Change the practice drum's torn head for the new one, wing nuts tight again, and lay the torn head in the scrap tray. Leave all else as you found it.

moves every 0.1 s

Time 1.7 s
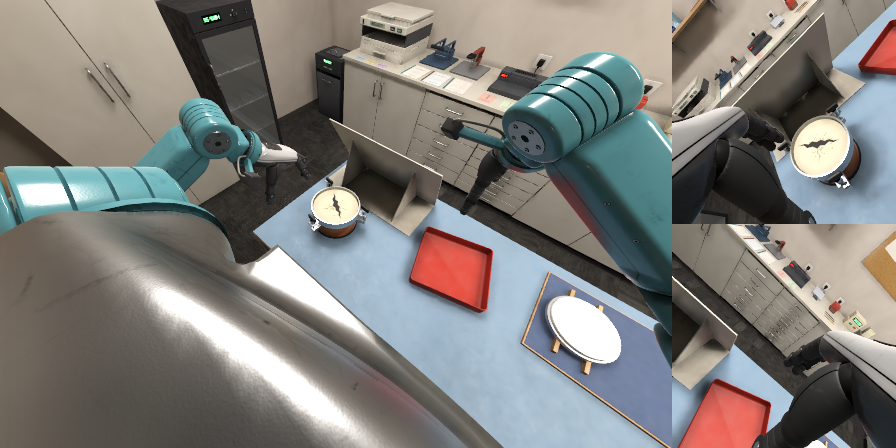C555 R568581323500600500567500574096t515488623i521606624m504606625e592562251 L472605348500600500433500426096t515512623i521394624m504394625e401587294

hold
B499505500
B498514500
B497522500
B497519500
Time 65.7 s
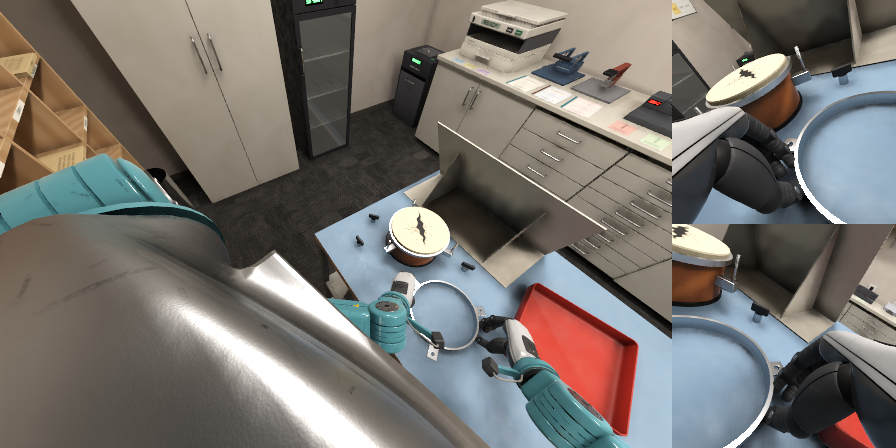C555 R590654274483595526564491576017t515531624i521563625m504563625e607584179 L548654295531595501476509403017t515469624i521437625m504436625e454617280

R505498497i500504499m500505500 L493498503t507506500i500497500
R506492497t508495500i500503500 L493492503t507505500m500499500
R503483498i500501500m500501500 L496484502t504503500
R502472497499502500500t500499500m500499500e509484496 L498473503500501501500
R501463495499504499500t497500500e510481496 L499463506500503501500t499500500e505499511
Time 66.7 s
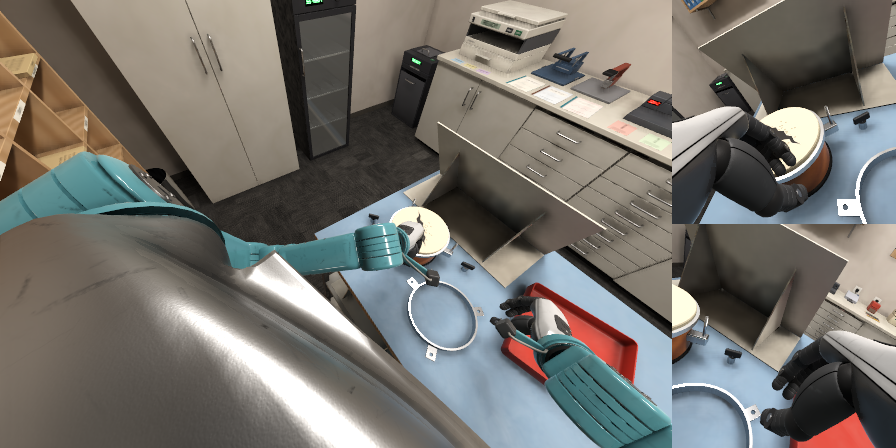C555 R586626281490596527582492557023t515528624i521565625m504566625e611580187 L547626316528596493452507413022t515472624i522434625m504434625e455613299

R476495554499517499500 L500495575500517501500e483474553
R476499554499517499500 L500499574501516501500e485472548
R477499553499517500500 L500499571501515501500
R478500548499515500500 L500500565500514500500
R480501541499512499500 L501502556500512500500
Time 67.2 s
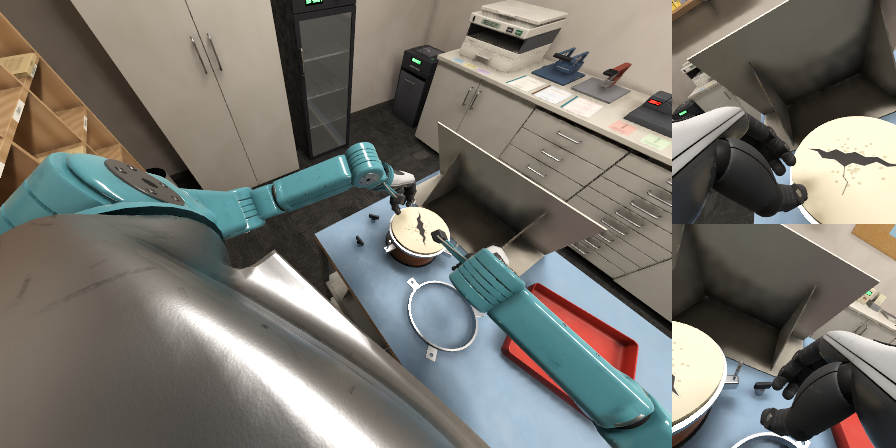C555 R575625307498596527595493531022t515528624i521565625m504566625e595590224 L547625352523596486429507430022t515472624i522434625m504434625e449599322

R485505529499510499500 L502507540501509500500
R490509519499508500500 L502511525501507501500
R495508509 L501509512
hold
L500501500
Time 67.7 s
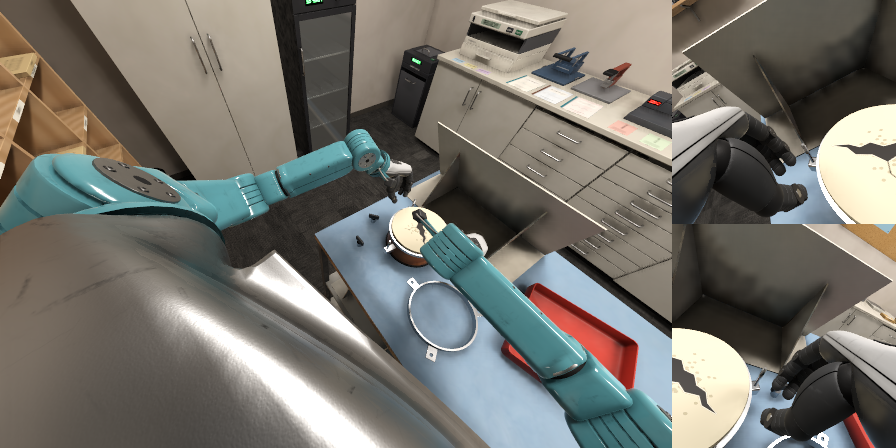C555 R571628314501597525597493523022t515528624i521565625m504566625e585591235 L547628361521597485423507436022t515472624i522434625m504434625e451594328

hold
hold
R499513502t500501500i500499500m500499500e499501501 L501514499
R499524503t501510497i499494499m500497499 L503525497500501500500t501490498i499506499m500503499
R499526503t500502500i500499500m500498500 L503528497t500498500i500502500m500502500
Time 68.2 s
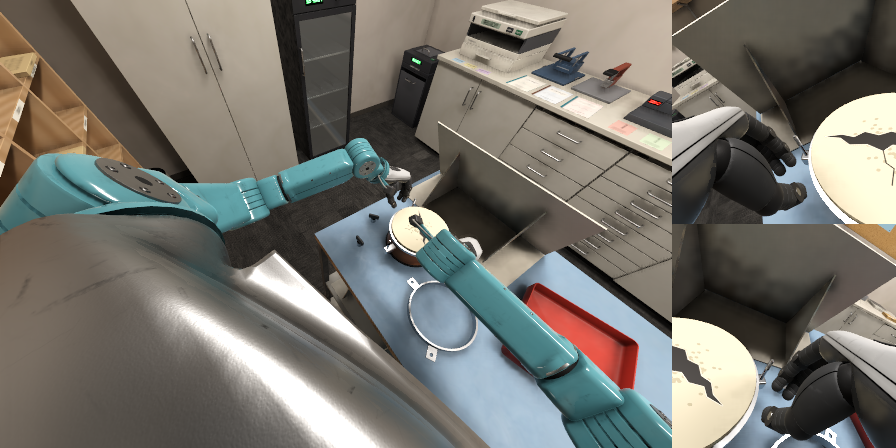C555 R571634315501597525597493523015t516533623i521562625m504564625e585592235 L548634360520597485423507437016t516468624i521437625m504436625e452596326

R499520503t500506498i500497499m500498499 L502520497t500493498i499504499m500503499
R496512507500500500500t501517494i500489496m500494498 L503512493t501482494i499512496m500507498
R494504511t500501500i500499500m500499500 L506504489t500499500i500501500m500501500
R496500509t501509497i499494498m500497499 L505500491t501493498i500505499m500503499
Rt501509497i500494498m500496499 Lt499513504i501493503m500497502
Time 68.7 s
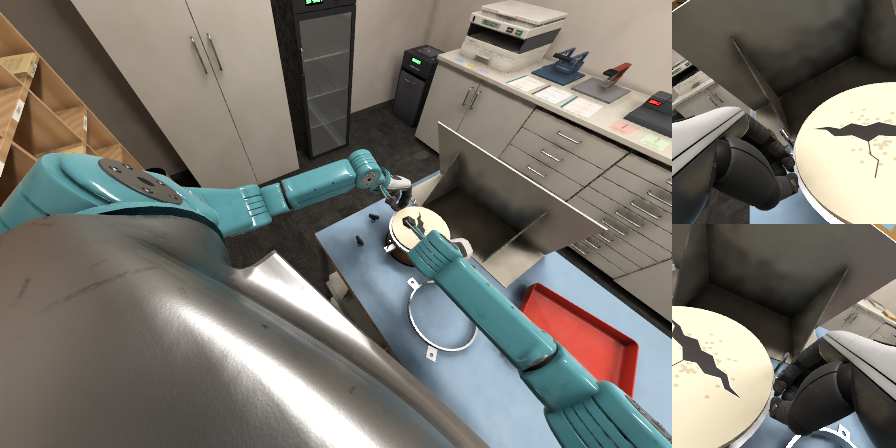C555 R570639318501597525597493522001t515542621i520557623m504560624e581593236 L549638358520597486423507436002t515458621i520442624m504440624e453598324

Rt501505499i500496500m500497500 Lt500514503i501494502m500498501
Rt501500500i501498500 Lt500516504i502493502
Rt500496502i500499501m500501501 Lt501511502i502493502
R497497504t500493503i501501501m500502501 L504498496t502508502
R497493504t500492503i501503501m500503501 L504494496t502505501
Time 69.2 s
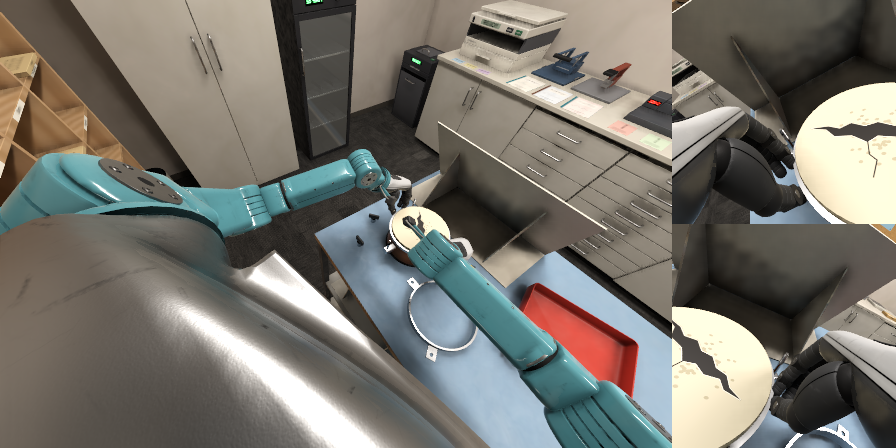C555 R570638318501597525597493522002t515541622i520557624m504559624e581593236 L549638358520597486423507436021t513474625i521437626m504438625e453598324

R498487504t501493502i501503501 L504488496t503503501
R498481503t501494501 L503482496t504500500
R499475503i501503501e506490506 L504476495t504498500
R500470503t501496501m500501500 L504472494499500499500t505497499
R507472494500498500500 L511474486499499499500t505498500i501500500
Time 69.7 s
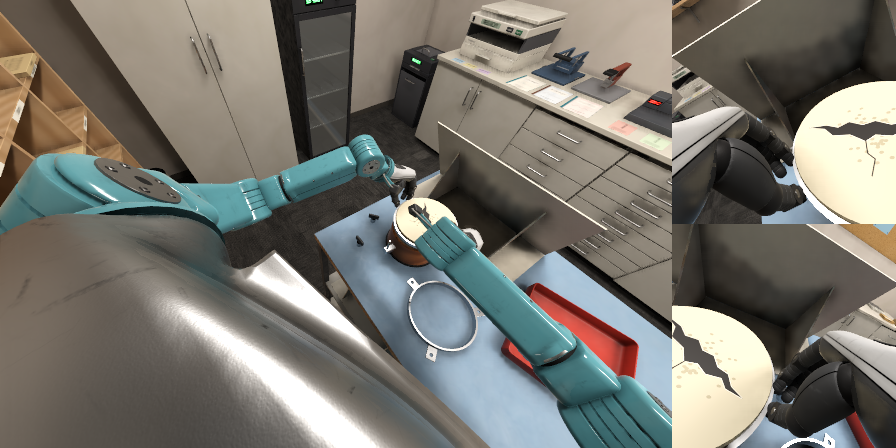C555 R570627317501597525597493522011t514536623i520561625m504561625e583590238 L550627357521597486424507436021t514471625i521433627m504438625e453596326

R520479480500497500500 L523480472499499500500t505498500
R534488468501496500500i501500500e535497465 L535488459499498500500i501503499
R542495460501496501500t501498501e539496453 L543495451500498500500t505498500
R542498459500496501500e536494449 L543498450500498499500i501504499
R538499463e530493451 L539499453499498499500i500505498
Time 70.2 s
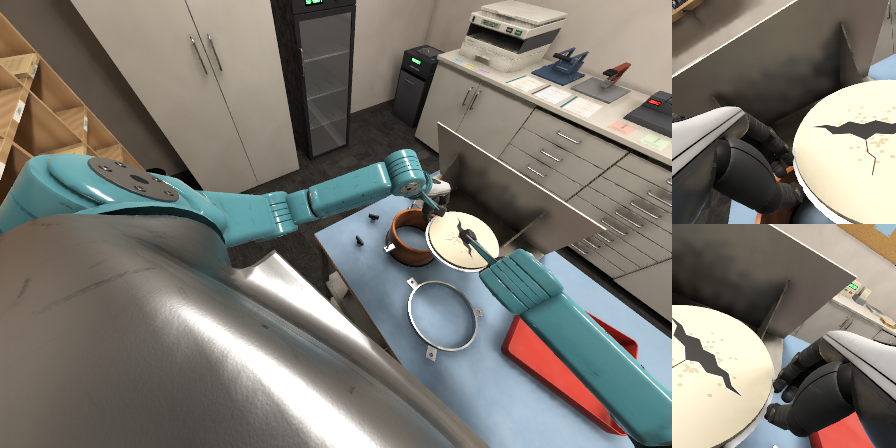C555 R590623299500597524596493527013t514534624i521562625m504562625e600588219 L567624338521597488427507432020t514471625i522434626m504438625e467600321

R530500470501497500500e522493459 L532500461t505497499
R521503478501497500500e514494468 L525503470499499500500i500506498
R512504487 L517504480i500506499
R504502496 L509502489t503496499i500503499
Lt502491498i500505499m500502499
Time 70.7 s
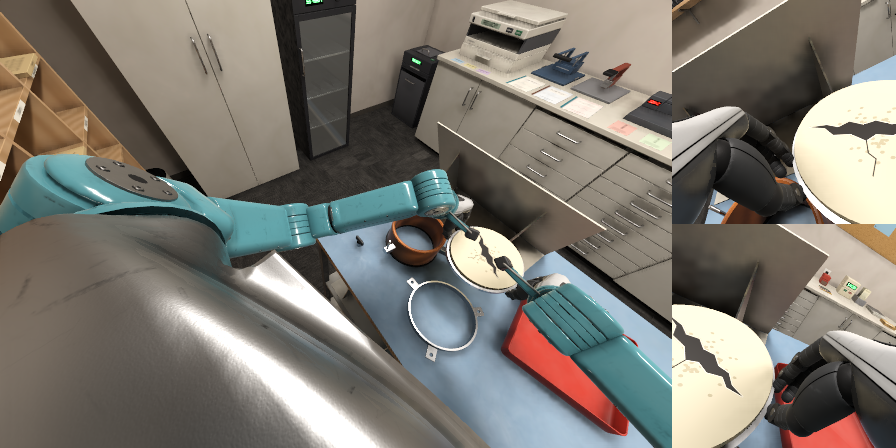C555 R599625290500597525596492529013t514534624i521563625m504562625e607585205 L576625329521597488428507431019t514471624i521435625m504438625e478601315

Rt501498500 Lt502485496i500508498m500504499
Lt503482495i500511497m500505498
B500500499
Lt502496499i500506499m500501500 B500500492
Lt501503502i500502500m500499501 B500500478
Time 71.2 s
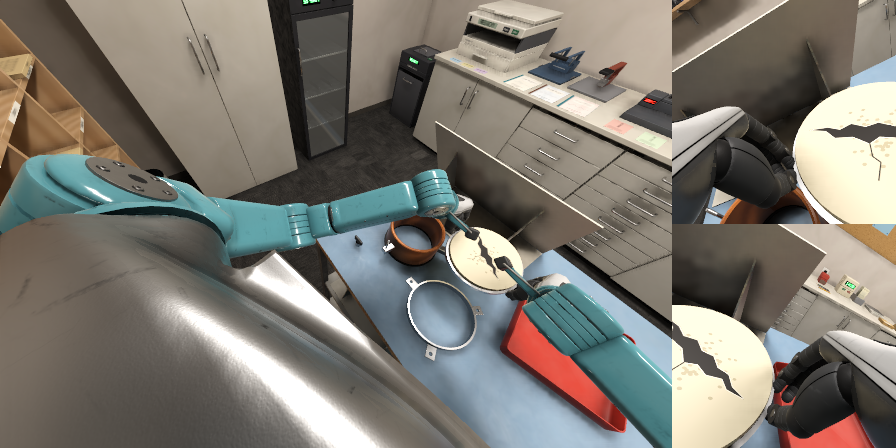C555 R599625290500597525596493529013t513534623i521562625m504562625e607585205 L576625329521597488428507431000t515455621i521441624m504442624e477601315

Lt500507502i500501500m500498501 B500500462
Lt500507502i501500500m500498501 B500500449
Lt501508502m500498501 B500500440
Li501499501m500498501 B500500433
Lt501505501 B500500431
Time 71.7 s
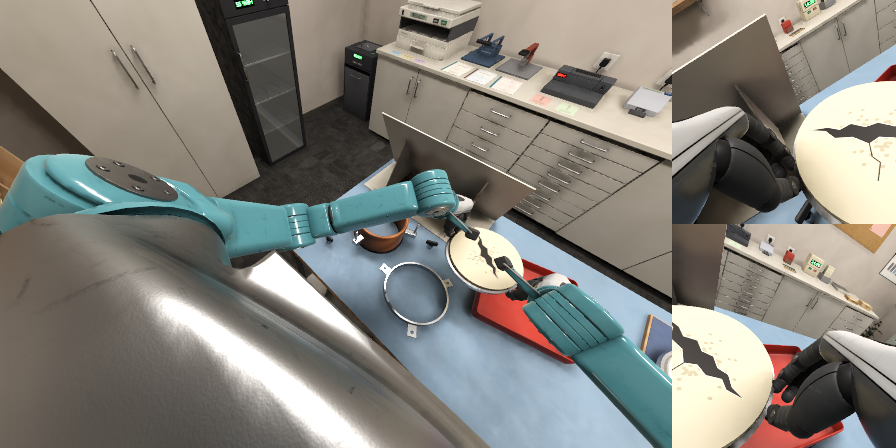C555 R599625290500597525596492529013t513534623i521562625m504562625e608585208 L576625329521597488428507431008t514463623i521440625m504439625e475601314

Lt501504501i500499500 B500500432
Lt501504501m500499500 B500500438
B500500446
B500500458
B500500473
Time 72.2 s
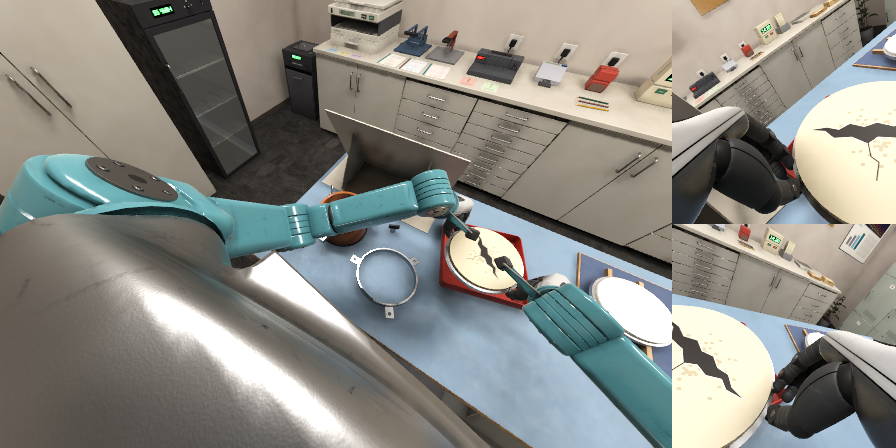C555 R599625290500597525596493529013t513534623i521562625m504562625e607585206 L576625329521597488428506431011t514465623i520439625m504438625e477601315

B500500489
Lt501503501
hold
hold
hold
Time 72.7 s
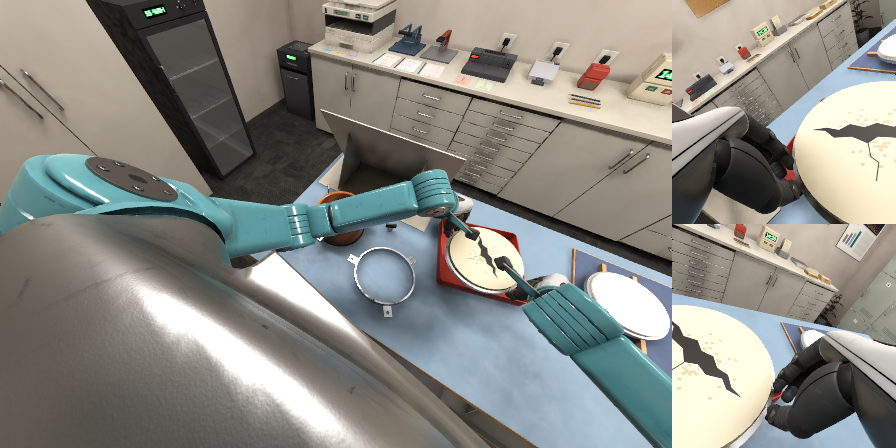C555 R599625290500597525596492529013t513534623i521562625m504562625e607585205 L576625329521597488428507431012t514466624i520439625m504438625e478601315

R505507510 L510508503
R514515519 L518516512
R520521525 L525522518
R522523527 L527523521500501499500
R522524527 L527525520
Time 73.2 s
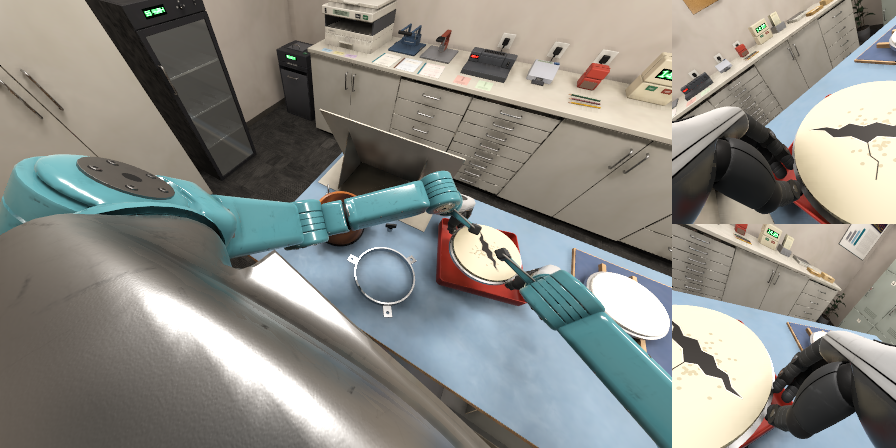C555 R608634299500597524596493529013t513534623i521562625m504562625e605586209 L585634338521597487428506431012t514466624i520438625m504438625e484599315

R520525525e494501517 L525525518
R512527518i500499500 L518527511
R505528511 L510528504
R499526505 L505527499
R497522504 L503523497
